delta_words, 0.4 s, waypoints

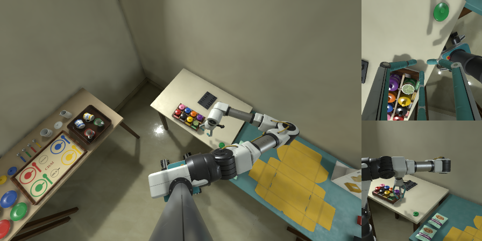R 204 1053 316, 0 100 0, -71 0 -70, 33, tips 0 -23 200, 20 12 199, -20 12 199. Base. Camera 1142, 0 93 36, 100 1 0

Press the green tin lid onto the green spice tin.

R right 130 down 35 near 99 tipaway 0 open 1t500499499i501500500m499500500 B500500500
